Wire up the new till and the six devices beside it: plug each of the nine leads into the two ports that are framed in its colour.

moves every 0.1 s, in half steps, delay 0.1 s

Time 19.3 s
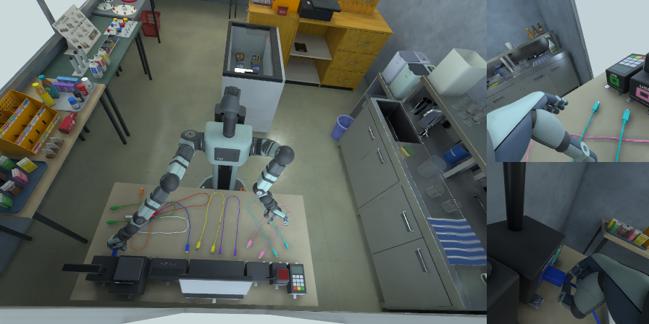C556 R364823315497590457401502512000t512533588i516545592m506538553r491536547e434746379 L579799350499591458400500503080t513510603i518411604m503411605r489410602e567700397

hold
hold
hold
R506494491
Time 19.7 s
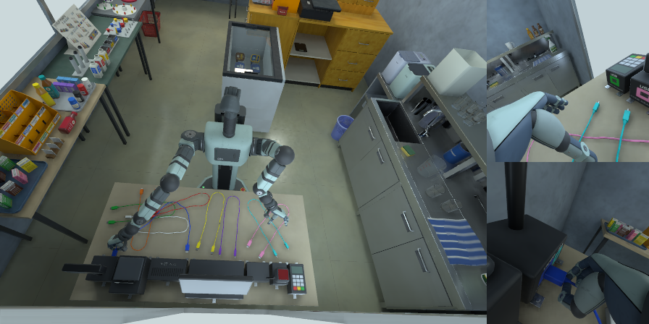C556 R364824315497590457401502512000t513534588i516544591m506538553r491536547e434746379 L579799350499591458400500503080t513510603i518411604m503411605r489410602e567700397

R502496500t504510496
R502496502t503506498i502492495m500500502r500499502
Rt502497501i500504500m500499504r500497505
Rt501491502i498511501m500499508r500499506
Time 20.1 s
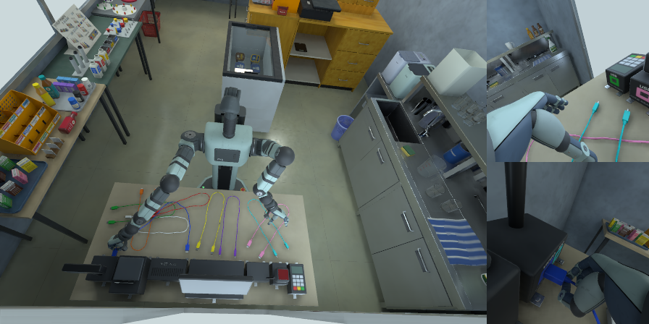C556 R364824315497590456401502510000t513534588i516542590m506538553r492536548e435745379 L579800349499591458400500502080t513510603i518411604m503411605r489410602e567700398

Rt501491502i498512501m500499506r500499507
Rt501491502i499510501m500500505
Rt501494501i499504501m499501506
Rt501496500m499501506
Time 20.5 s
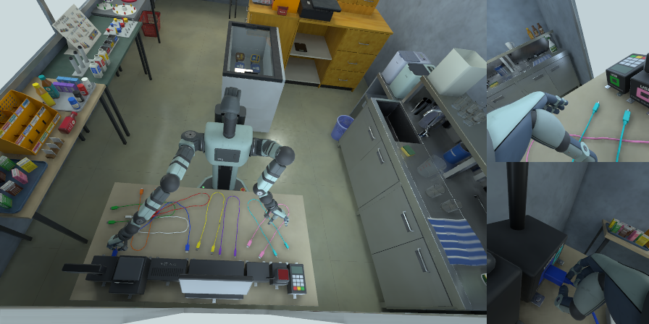C556 R365824315497590456401502510008t514525591i515555592m506536560r492534555e435745379 L579800349499591458400500503080t513510603i518411604m503411605r489410602e567700398

Rt500500499i500499500m499501504
R501492506t500502500
R500482510
R502466518m500500499e511472502
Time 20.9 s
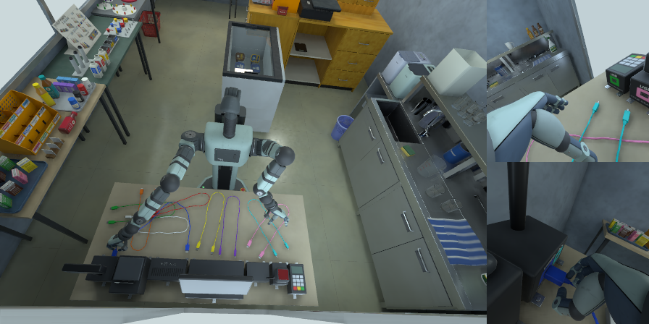C556 R365822315497590456401502510010t515524590i514555592m505537564r492534555e435743379 L579800349499591458400500503080t513510603i518411604m503411605r489410602e567700398

R504450530t500499500e523458503
R510442547500508500500t500499500m501500498
R513442565500518500500
R519452582498530502500
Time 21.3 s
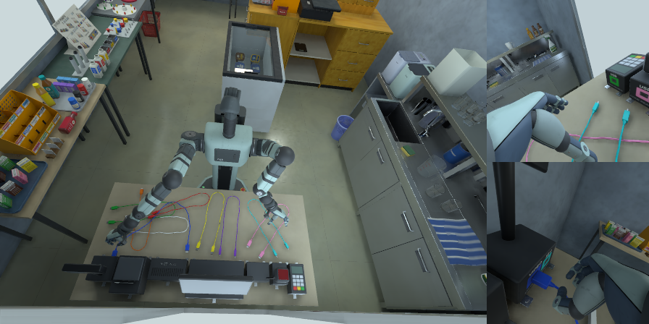C556 R365812323495590456401502514009t515524591i515555592m505537563r492534555e442731381 L579800349499591458400500503080t513510603i518411604m503411605r489410602e567700398

R523466591498542502500
R522478587498546502500
R520488576498544502500e540486506
R516494556500534502500
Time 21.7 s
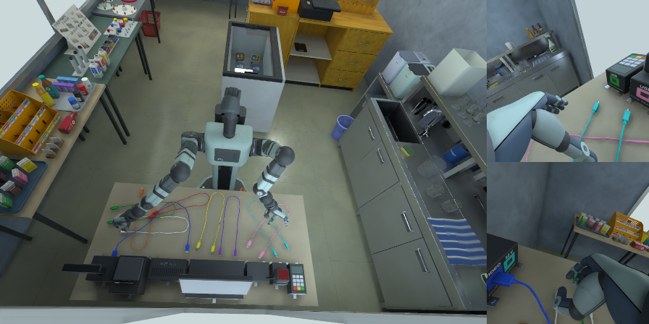C556 R369805342481589458410501544009t515524591i514555592m506537562r492534555e452723383 L579800350499591458400500503080t513510603i518411604m503411605r489410602e567700398

R509496535500522502500
R504498518
hold
hold
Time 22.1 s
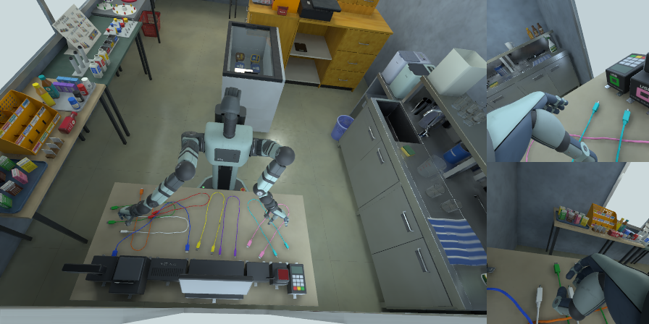C556 R371805349474588461417500556009t515524591i514555592m506537562r492534555e454722384 L579800349499591458400500503080t513510603i518411604m503411605r489410602e567700398

hold
hold
B499503503
B496511513
B492522528
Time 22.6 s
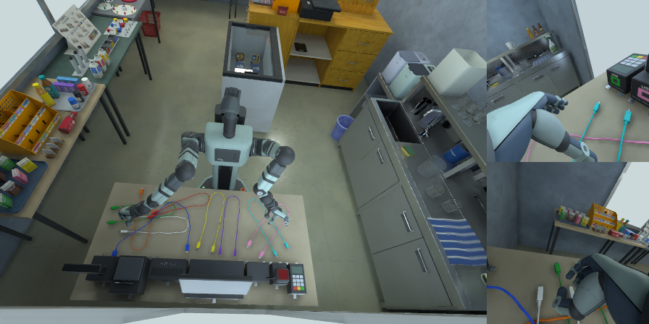C556 R372805348475589461416500555009t515524591i514555592m506537562r492534555e455722384 L580800350500591458400500502080t513510603i518411604m503411605r489410602e568700398

B488534542
B485543553
B481550562
B479555568
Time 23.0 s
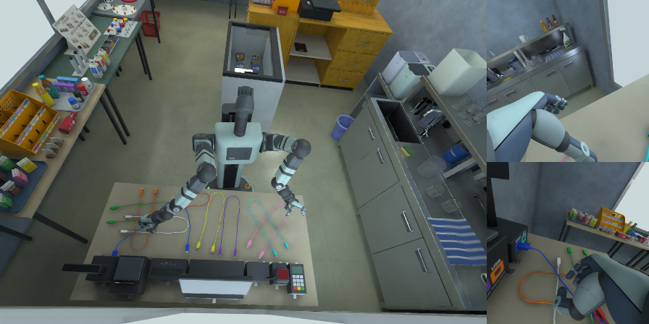C556 R413805335481588457409500540009t515524591i514555592m506537562r492534555e490722384 L618800372506591459401500485080t513510603i518411604m503411605r489410602e598700417

B478557571
B478556571
B479553567
B481549562
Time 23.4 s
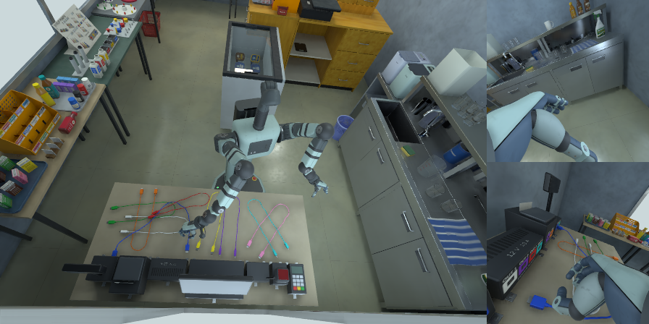C556 R468804329491588454402500520009t515524591i514555592m506537562r492534555e532722393 L661800409515591461407500464080t513510603i518411604m503411605r489410602e631700449

B484542553
B488532541
B492522528
B496510513
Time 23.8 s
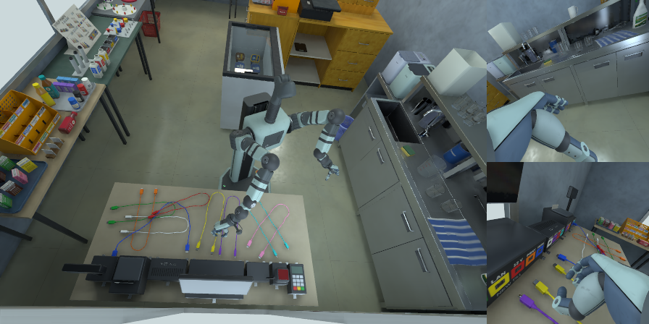C556 R502804332496588453400500507009t515524591i515555592m506537562r492534555e557722403 L683800436520591463412499452080t513510603i518411604m503411605r489410602e647700471

R493504497
hold
hold
hold
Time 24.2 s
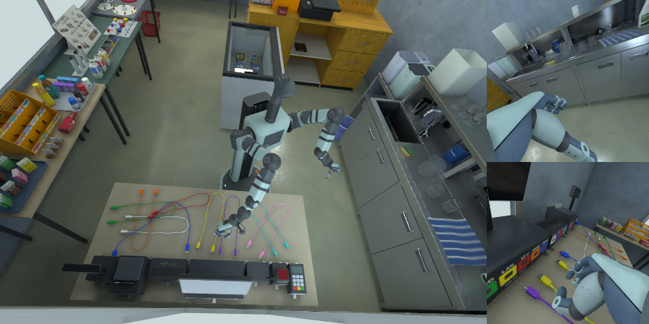C556 R502805331497589454400500506009t515524591i515555592m506537562r492534555e557722403 L682800436520591463412500452080t513510603i518411604m503411605r489410602e647700472

hold
hold
hold
hold
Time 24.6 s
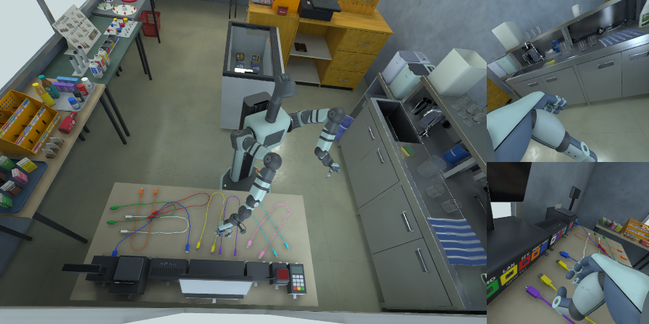C556 R503805331497588453400500506009t515524591i515555592m506537562r492534555e557722404 L682800437520591463412500452080t513510603i518411604m503411605r489410602e648700472

R498510498t500498500i500502500
R499524494
R497542486502502500500
R496558480
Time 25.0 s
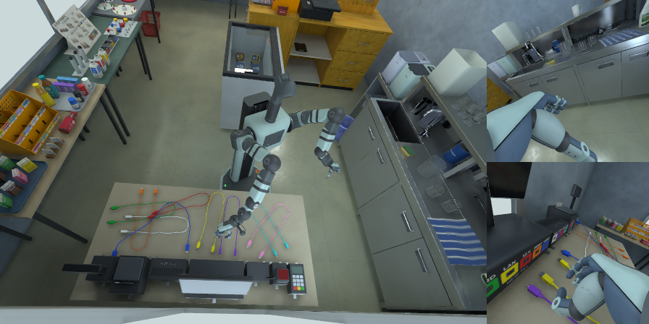C556 R502810329497589454400500507012t515522591i514556592m506537562r492534555e556726401 L682800437520591463412500452080t513510603i518411604m503411605r489410602e648700472

R497568478502502500500
R496568478502502500500
R496558482500502500500
R498546488500502500500
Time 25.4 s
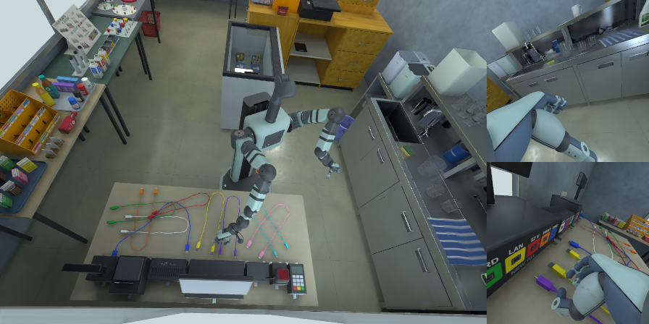C556 R502825324496589455400500508012t515522591i514556592m506537562r492534555e553738395 L682800436520591463412500452080t513510603i518411604m503411605r489410602e648700472

R499530494
R500516498
hold
hold
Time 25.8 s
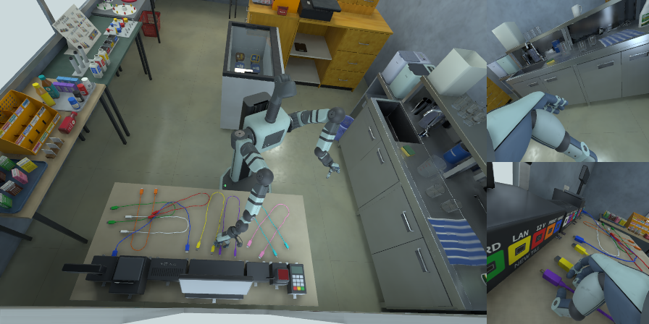C556 R502830323496590456400500509012t515522591i514556592m506537562r492534555e551743393 L682800436520591463412500452080t513510603i518411604m503411605r489410602e648700472

hold
hold
R498502502
R496508503
R496512503
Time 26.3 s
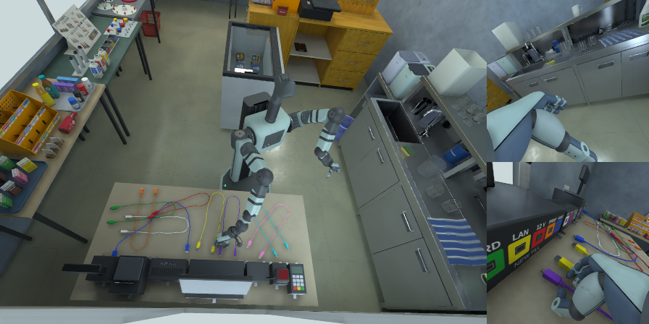C556 R501831323496590456400500509012t515522591i514556592m506537562r492534555e551743393 L682800437520591463412500452080t513510603i518411604m503411605r489410602e648700472

R498512502
R498508502
R498504502
R498504502
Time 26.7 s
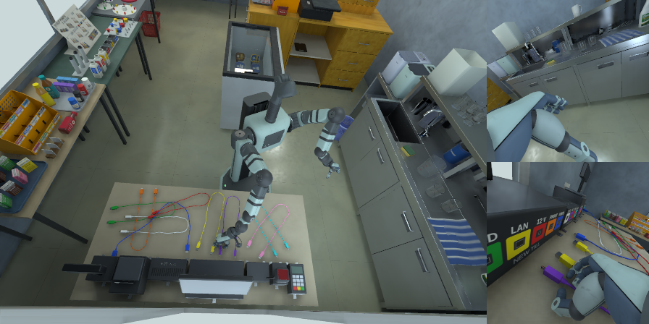C556 R501833323496590456400500509012t515522591i515556592m506537562r492534555e551745393 L682800437520591463412500452080t513510603i518411604m503411605r489410602e648700472

hold
Rt499500500i499501500
hold
Rt500502500i500499500
Rt500505500i501496500
hold
Ri500496500
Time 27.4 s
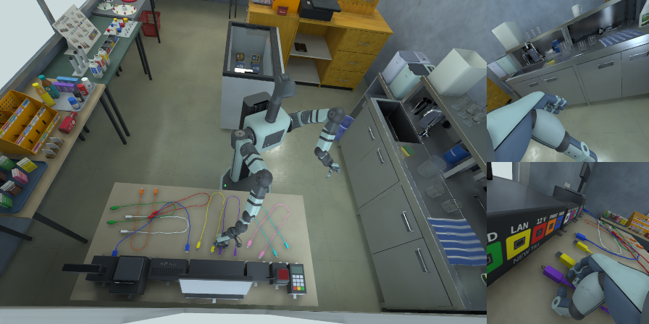C556 R501833323496589456400500509008t515525590i515553591m506537562r492534555e551745392 L682800437520591463412500452080t513510603i518411604m503411605r489410602e648700472

Ri500496501
Ri500496501
Rt499502501i500496501
Rt499502500i500495500
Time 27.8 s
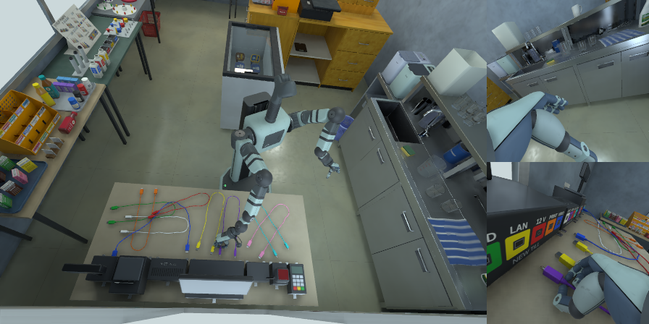C556 R501833323496589455400500509003t515527590i515549592m506537562r492534555e551745392 L682800437520591463412500452080t513510603i518411604m503411605r489410602e648700472

Rt500503500i501495500
Rt500504500i501495500
Ri500498500
Rt500503499i501497498
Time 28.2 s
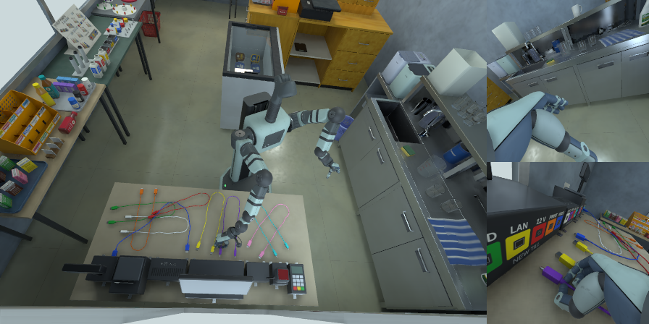C556 R501833323496589455400500509000t515529591i516545592m506537562r492534555e551745392 L682800437520591463412500452080t513510603i518411604m503411605r489410602e648700472

Rt500507497i501493496m500500497r500500498
Rt501510495i502490494
R498500502r500500497
R500494502m500500497
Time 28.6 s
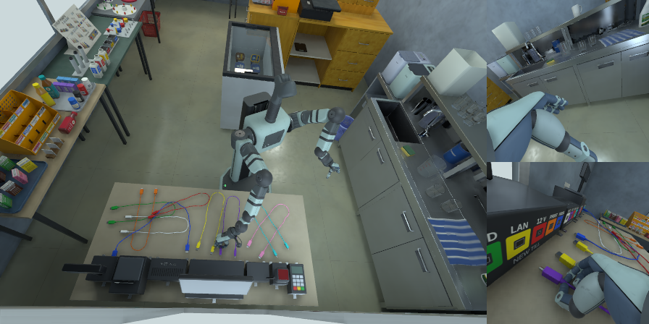C556 R501833323496590456400500509000t515530590i516544591m506537560r492534554e551745392 L682800437520591463412500452080t513510603i518411604m503411605r489410602e648700472

R500484502r500500498
R498468502t500506497i501494496m500500497r500500498
R499458504t500504498i501496498m500500497r500500498e508474509
R500462502r500500498e510482508
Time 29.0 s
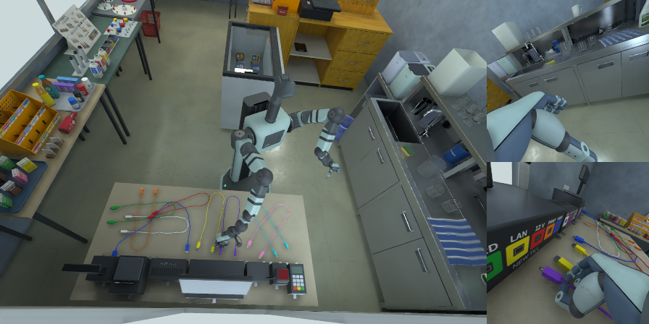C556 R501827323496590456400500509000t515530590i516544591m506537556r492534551e552741394 L682800436520591463412500452080t513510603i518411604m503411605r489410602e648700472

R500474502m500500498r500500498
Rm500501498r500501498
R500496502
hold
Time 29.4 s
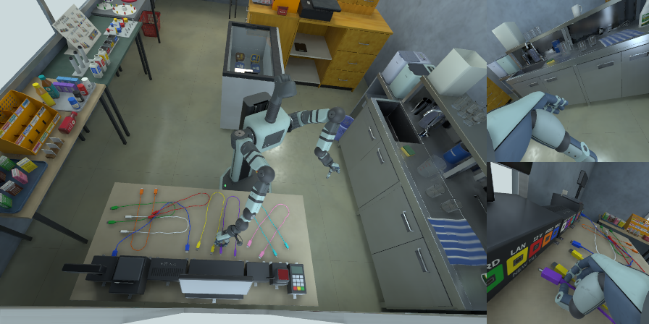C556 R501824323496590456400500509000t515530590i516544592m506538554r492535548e552739394 L682800436520591463412500452080t513510603i518411604m503411605r489410602e648700472

hold
R498488502
R496476503
R495458503498498500500
R492444502498494500500
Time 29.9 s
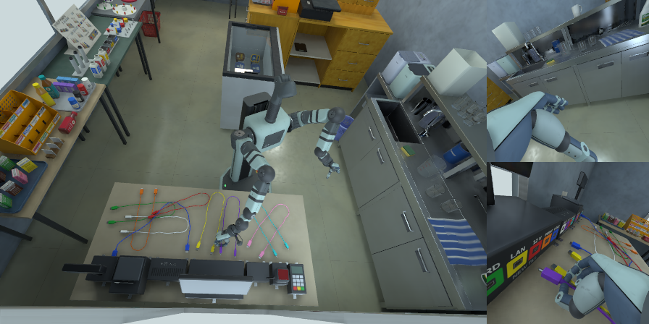C556 R501822323496590456400500509000t515530590i516544592m506538553r492535548e552737395 L682800436520591463412500452080t513510603i518411604m503411605r489410602e648700472

R482434502498492500500
R470438504498488500500
R455452507496480499500
R440470508496474499500
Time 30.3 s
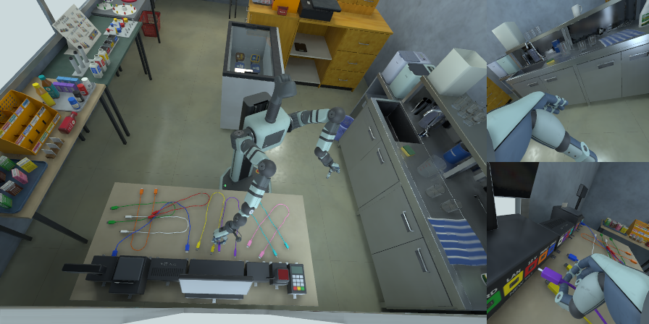C556 R496807323500589454400500500000t515530590i516544592m506538553r492535548e550725398 L682800437520591463412500452080t513510603i518411604m503411605r489410602e648700472

R434484508496472499500
R436494507494474499500
R452498506496480499500e467502486
R470498504498488500500e480506490
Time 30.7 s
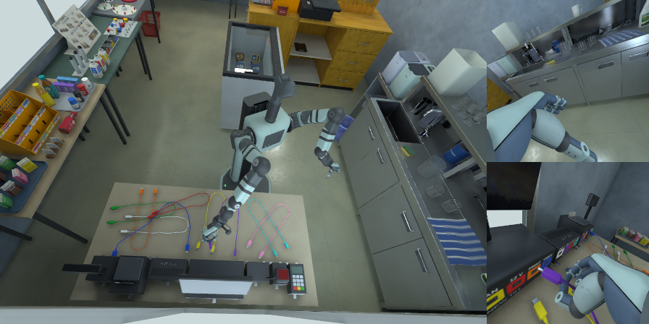C556 R482805325510587452402500480000t515530590i516544592m506538553r492535548e540722395 L682800436520591463412500452080t513510603i518411604m503411605r489410602e648700472

R489498504498494500500
hold
hold
hold
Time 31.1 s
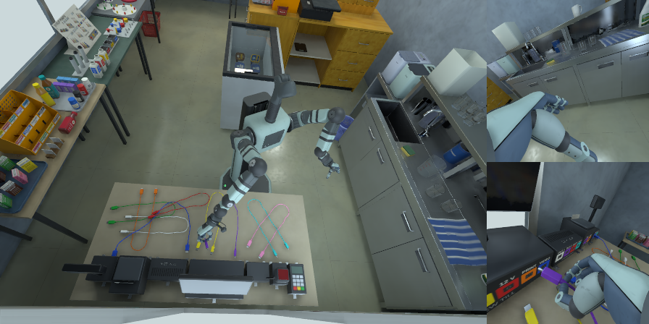C556 R480805325512587451403500476000t515530590i516544592m506538553r492535548e539722395 L682800436520591463412500452080t513510603i518411604m503411605r489410602e648700472

hold
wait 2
R502498500
hold
hold
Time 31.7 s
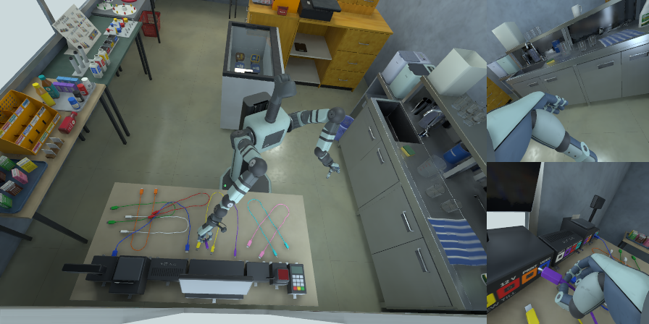C556 R480805324512586451403500476000t515530590i516544592m506538553r492535548e539722395 L682800436520591463412500452080t513510603i518411604m503411605r489410602e648700472

hold
B500496497
B500486487
B500473474
R489506498 B500461462
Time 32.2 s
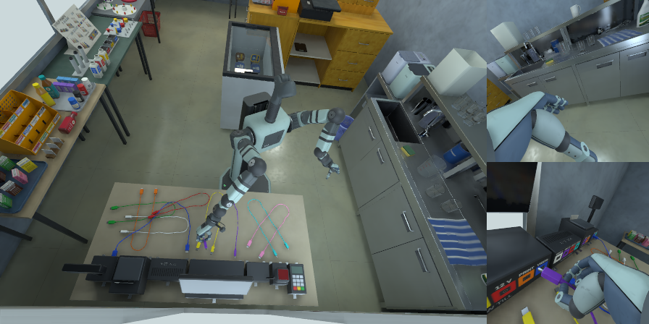C556 R476804325511586451402500478000t515530590i516544592m506538553r492535548e535722394 L680800434519591462412499453080t513510603i518411604m503411605r489410602e645700469

B500452454
B499448450
B499449451
B499455456
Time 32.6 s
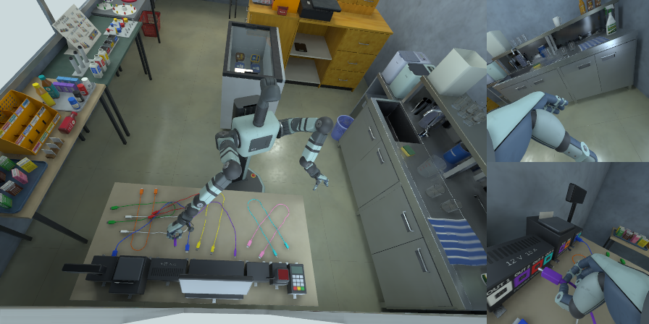C556 R428806329504587450400500493000t515530590i516544592m506538553r492535548e494722388 L646800405514591460405500468080t513510603i518411604m503411605r489410602e615700444

B500463465
B500476476
B500490489
hold
